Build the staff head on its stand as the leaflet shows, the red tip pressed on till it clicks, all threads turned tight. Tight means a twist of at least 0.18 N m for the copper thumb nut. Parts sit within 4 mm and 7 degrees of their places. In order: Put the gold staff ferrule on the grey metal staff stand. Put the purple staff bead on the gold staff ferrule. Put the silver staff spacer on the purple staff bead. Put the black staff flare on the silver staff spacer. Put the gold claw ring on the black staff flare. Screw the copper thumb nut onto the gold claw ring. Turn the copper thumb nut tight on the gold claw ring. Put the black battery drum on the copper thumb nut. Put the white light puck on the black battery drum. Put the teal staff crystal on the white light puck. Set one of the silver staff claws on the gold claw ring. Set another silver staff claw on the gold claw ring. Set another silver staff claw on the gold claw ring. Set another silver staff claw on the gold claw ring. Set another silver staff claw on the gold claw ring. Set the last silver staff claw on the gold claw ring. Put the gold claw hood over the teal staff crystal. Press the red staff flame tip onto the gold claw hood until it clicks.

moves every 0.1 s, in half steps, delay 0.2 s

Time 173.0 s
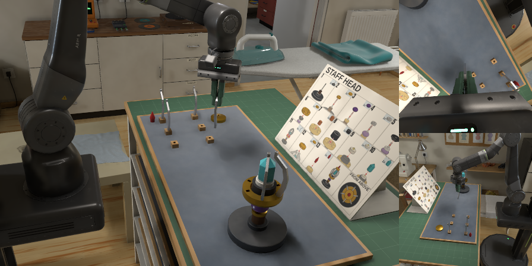C531 R513618493500600500405500533005e435514473

R520474393498538500500
R520472393498538500500
R520472393498538500500
R520474395498538500500
R520474395498538500500
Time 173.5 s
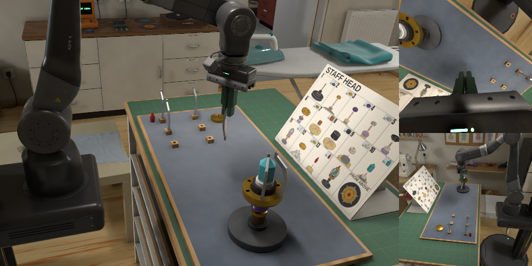C531 R519611464500600500422500563005e435513464

R520472395498536500500
R520472395500536500500
R520478395500538500500
R517488399498536500500
R512510419498530500500
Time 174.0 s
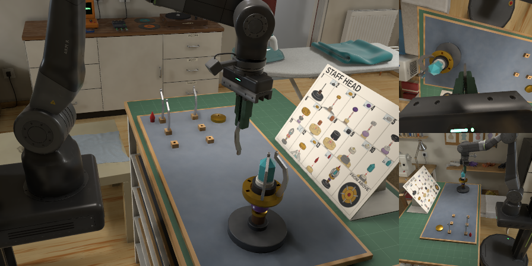C531 R523604439500600501446499584005e439514458

R509534440498522498500
R506544466498512498500
R501540486
R498522498500502500500
hold
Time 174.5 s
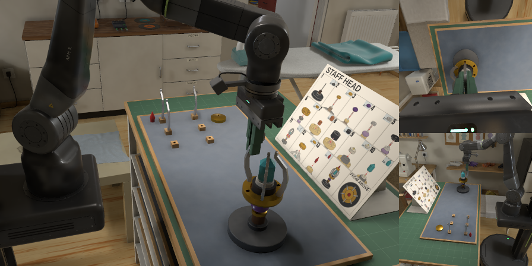C531 R527610419500600500468500595005e447518451

hold
hold
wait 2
R498498506
hold
hold
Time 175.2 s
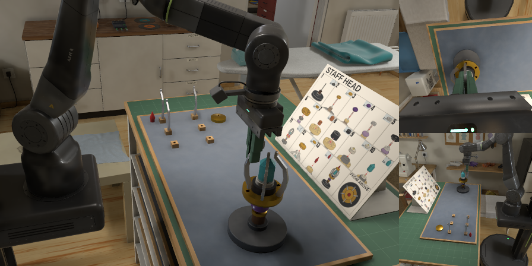C531 R527612419500600500468500595005e448518451

hold
R498500500
R496504502
R496508504
R496508504
R498510502
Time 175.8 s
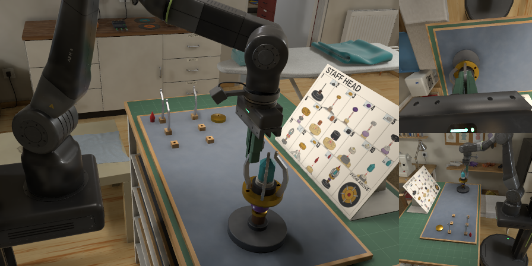C531 R527613419500600500468500595005e448518451

R498510500
R498510500
R496508502
R496508502
R498508502
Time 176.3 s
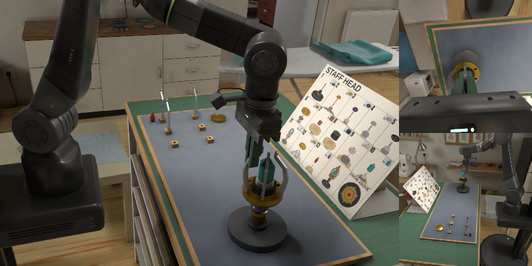C531 R527616419500600500468500595005e449518451

R498508500
R498506500
hold
hold
R498498502
hold
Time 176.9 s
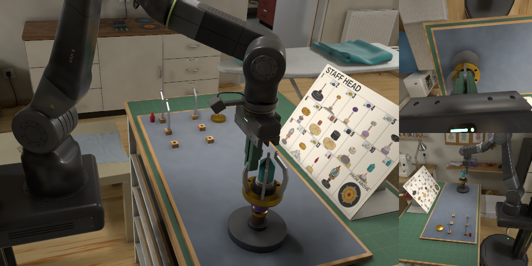C531 R527617419500600500468500595005e450519451

hold
hold
R498498500500500500513
hold
hold
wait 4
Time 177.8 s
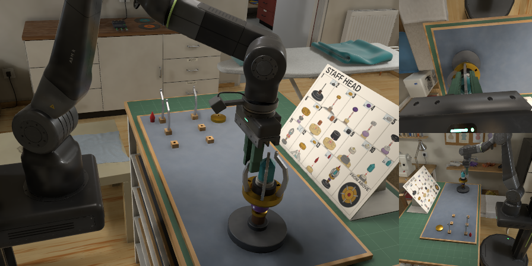C531 R527617419500600500468500595018e450519451

hold
R496480502
R496456504
R494428508500498500500
R489416517500494500500
R482428537500486500500
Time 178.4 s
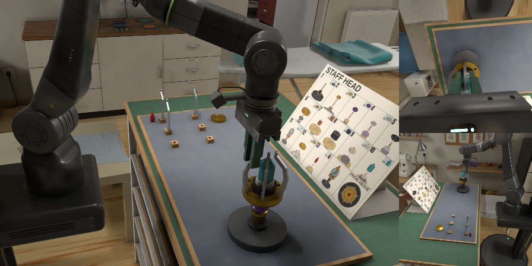C531 R527611420500600500468500595018e446517452

R473456557500478500512
R464490578500470500500
R457516592500466500500
R453528598500462500500
R453532600500462500500
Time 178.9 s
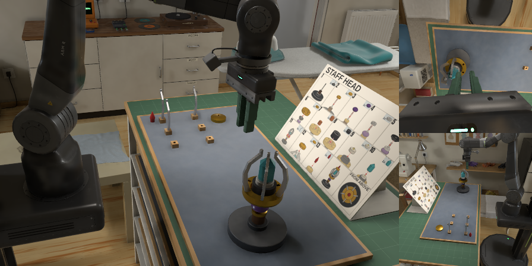C531 R522599431500600500454500589018e437513457

R453534598500462500500
R455534598502462500500
R455532598502462500500
R455532598502462500500
R455534598502462500500
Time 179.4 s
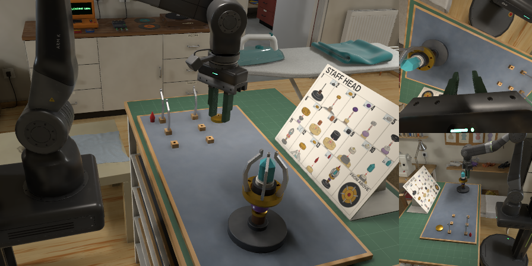C531 R509609460500600500423500564030e424511464

R455534598502464500500
R455532598500464500500
R455532598500462500500
R457534598502462500500
R457534598502462500500
